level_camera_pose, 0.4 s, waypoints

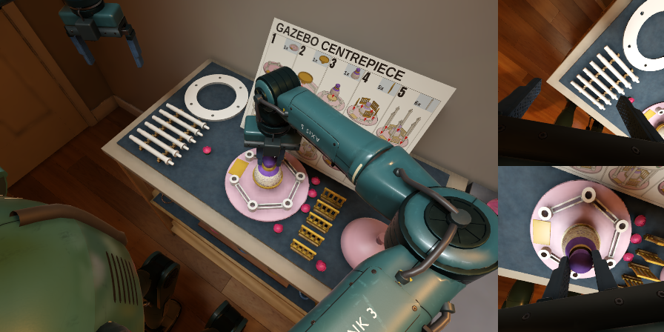R 49 525 343, 0 100 0, 100 0 -9, 31. L -316 418 553, 1 100 0, 100 -1 -8, 110. Base. Camera 647, 0 85 53, 100 0 0
R512631336500600500600500491031 L421604388501600500600499492110 B500500500

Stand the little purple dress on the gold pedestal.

R512631336500600500600500491048
